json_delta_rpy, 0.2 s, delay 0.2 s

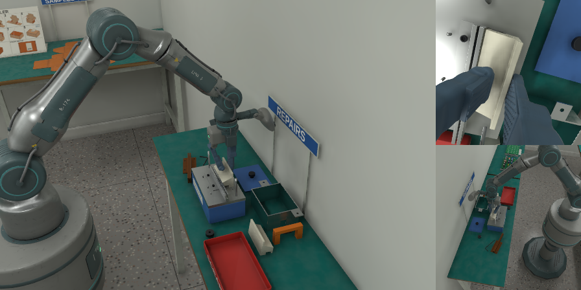R 588 196 127, 1 0 -100, 99 16 1, 17. Base. Camera 438 -901 898, 9 84 -53, 99 -13 -3

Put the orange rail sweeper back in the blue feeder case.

{"arm": {"position": {"x": 7.9, "y": -13.5, "z": 17.3}, "rotation": {"roll": 0.4, "pitch": -0.2, "yaw": 11.1}}}
